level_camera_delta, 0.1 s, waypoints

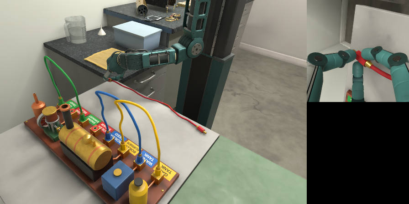R -189 517 866, -46 83 33, 38 51 -77, 13, tips 0 -12 150, 13 8 151, -14 8 151. Base. Camera 581, 3 61 80, 100 -5 0

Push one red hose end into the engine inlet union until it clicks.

R485487465480516495487t500499500i496498498m506497497 B500500500
